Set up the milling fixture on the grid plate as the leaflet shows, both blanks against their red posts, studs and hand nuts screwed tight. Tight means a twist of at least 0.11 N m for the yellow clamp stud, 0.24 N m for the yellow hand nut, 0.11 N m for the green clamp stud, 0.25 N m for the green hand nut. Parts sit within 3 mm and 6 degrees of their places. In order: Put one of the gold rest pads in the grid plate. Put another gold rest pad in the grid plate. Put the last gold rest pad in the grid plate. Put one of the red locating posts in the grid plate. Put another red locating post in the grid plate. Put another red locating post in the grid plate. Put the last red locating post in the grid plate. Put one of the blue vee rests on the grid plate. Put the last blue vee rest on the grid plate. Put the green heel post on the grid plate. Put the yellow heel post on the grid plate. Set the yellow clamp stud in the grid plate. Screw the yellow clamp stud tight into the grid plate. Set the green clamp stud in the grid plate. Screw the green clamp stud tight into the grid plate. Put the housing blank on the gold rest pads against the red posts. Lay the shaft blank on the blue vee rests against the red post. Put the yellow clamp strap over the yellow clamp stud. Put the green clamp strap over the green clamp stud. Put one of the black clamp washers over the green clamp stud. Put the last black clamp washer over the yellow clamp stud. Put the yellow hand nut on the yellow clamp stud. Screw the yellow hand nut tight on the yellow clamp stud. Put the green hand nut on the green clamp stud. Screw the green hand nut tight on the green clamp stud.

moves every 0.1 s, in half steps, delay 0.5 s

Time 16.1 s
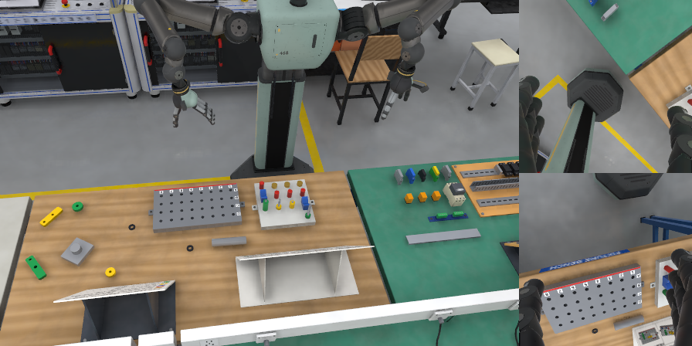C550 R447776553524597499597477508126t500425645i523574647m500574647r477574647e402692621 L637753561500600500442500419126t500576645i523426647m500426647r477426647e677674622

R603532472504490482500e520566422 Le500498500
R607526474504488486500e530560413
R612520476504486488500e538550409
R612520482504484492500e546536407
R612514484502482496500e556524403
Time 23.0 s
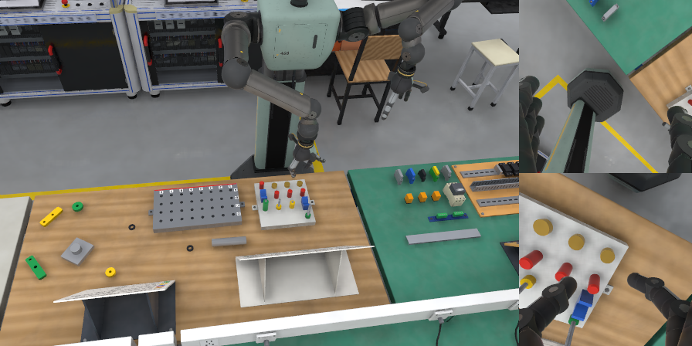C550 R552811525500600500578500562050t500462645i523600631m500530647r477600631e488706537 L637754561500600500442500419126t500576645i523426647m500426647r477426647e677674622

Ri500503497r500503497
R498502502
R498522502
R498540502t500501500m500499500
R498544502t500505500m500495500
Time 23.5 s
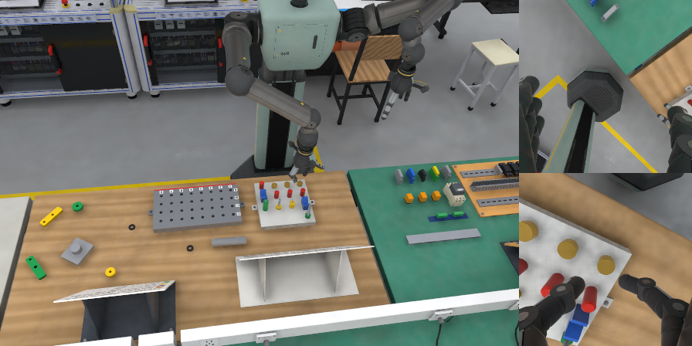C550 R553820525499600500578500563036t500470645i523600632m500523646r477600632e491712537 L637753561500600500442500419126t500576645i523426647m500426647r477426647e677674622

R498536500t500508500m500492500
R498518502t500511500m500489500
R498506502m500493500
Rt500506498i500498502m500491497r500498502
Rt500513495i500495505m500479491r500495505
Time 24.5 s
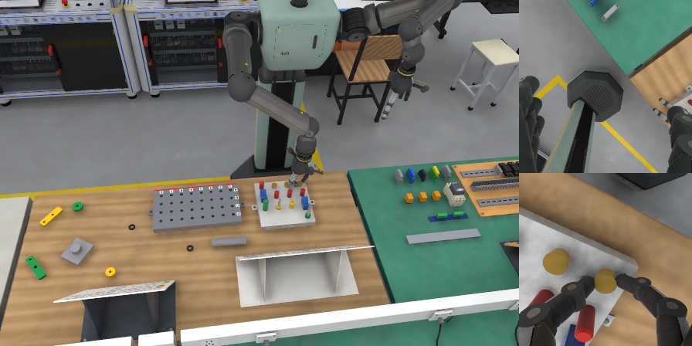C550 R553830525500600500578500563020t500480645i523602629m500518647r477602629e492719537 L637753561500600500442500419126t500576645i523426647m500426647r477426647e677674622

R490442498i500495503
R478428494e476450500
R446442479i500497502r500497502e448456501
R415472470i500495503e428476503
R399488462e420482508
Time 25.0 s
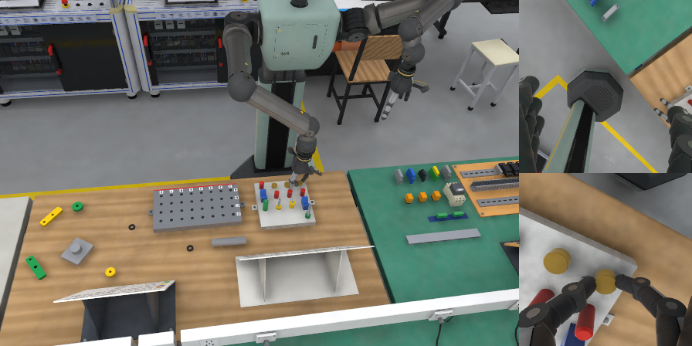C550 R553829525500600500578500563017t500482644i523594636m500517646r477594636e492718537 L637753561500600500442500419126t500576645i523426647m500426647r477426647e677674622

R397490462
R399490462
R399490462i500498501
R401492464
R397494462e442490519
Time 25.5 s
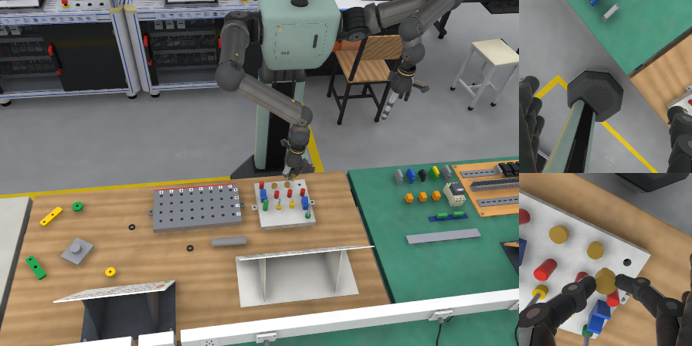C550 R542815521500600500578500562017t500482644i523587641m500516646r477588641e480708537 L638754561499600500442500419126t500576645i523426647m500426647r477426647e677674622

R399498464498500502500
R397500462
R399506464i500498501
R399506462e452518521
R399506464
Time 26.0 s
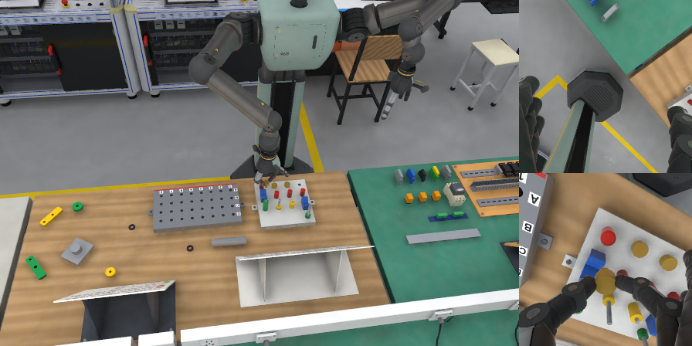C550 R515813510500600500578500562017t500482644i523583643m500516646r477587642e459705542 L637753561500600500442500419126t500576645i523426647m500426647r477426647e677675622

R401506464
R405510466
R413518470e486528506
R446532483e496534500
R476540494e506530494
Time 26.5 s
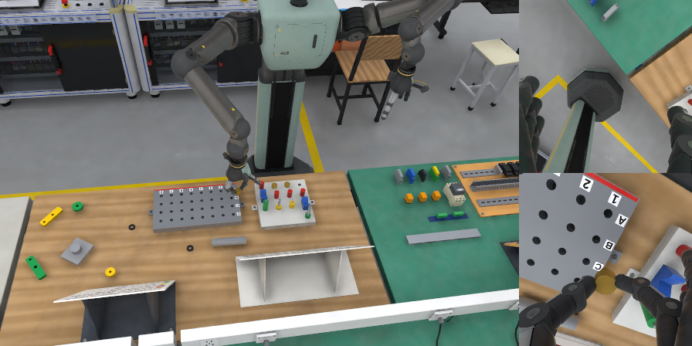C550 R488814500500600500578500563017t500482644i523581644m500516646r477587642e444706548 L637753561500600500442500419126t500576645i523426647m500426647r477426647e677674622

R496526498e508522494
Re506510496
R502498504
hold
hold
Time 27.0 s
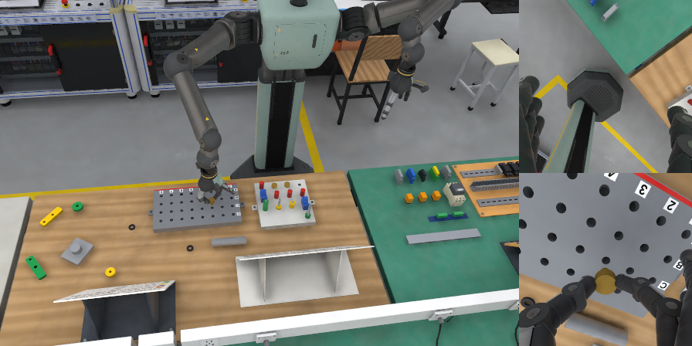C550 R465819492501600500578499562017t500482644i523581644m500516646r477587642e438712551 L637753561500600500442500419126t500576645i523426647m500426647r477426647e677674622

hold
hold
R502498502
hold
hold
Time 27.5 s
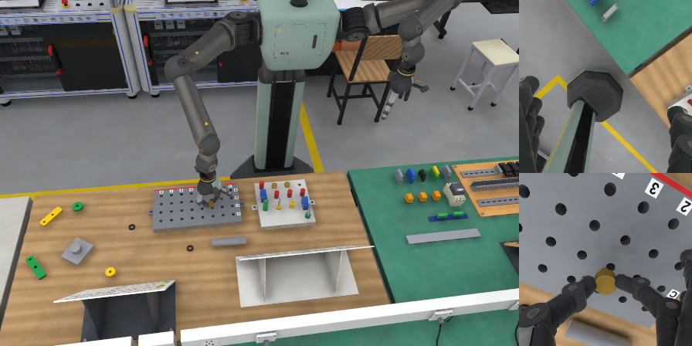C550 R464823491500600500578500562017t500482644i523581644m500516646r477587642e438714551 L637753561500600500442500419126t500576645i523426647m500426647r477426647e677674622

hold
R502500504
R504502506
R506504508
R506506508
R502508506
R500508502
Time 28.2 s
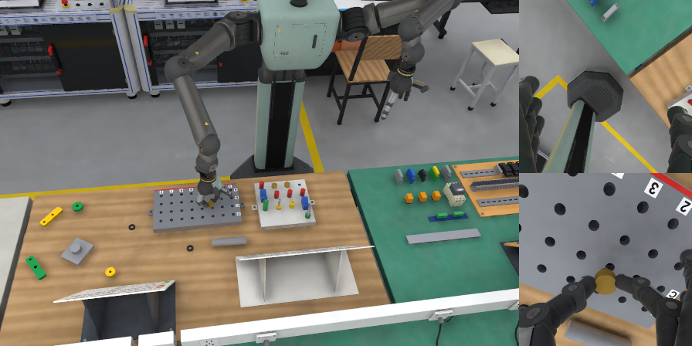C550 R464823491500600500578500562017t500482644i523581644m500516646r477587642e439714551 L637753561500600500442500419126t500576645i523426647m500426647r477426647e677674622

R500508500
R500508502
R500510502
R500510502
R500510502
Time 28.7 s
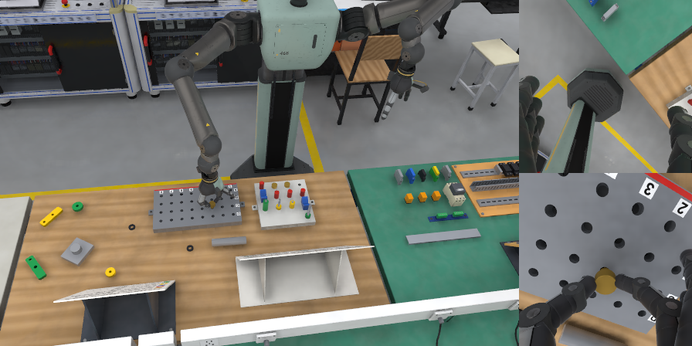C550 R466825492500600500578500562017t500482644i523581644m500516646r477587642e439715551 L637753561500600500442500419126t500576645i523426647m500426647r477426647e677674622

R500508502
R500504502
hold
hold
Rt500513495m500479491
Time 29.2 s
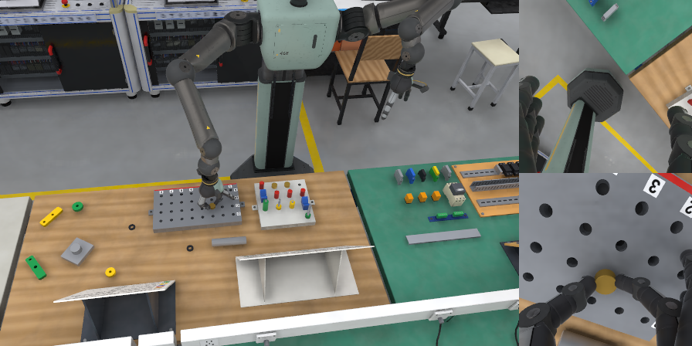C550 R466828492500600500578500562017t500482644i523581644m500516646r477587642e439717550 L637753561500600500442500419126t500576645i523426647m500426647r477426647e677674622

Rt500502499m500496499
Rt500499500m500501500
hold
Rt500500499
Rt500499500m500501500
Rt500497500m500504500
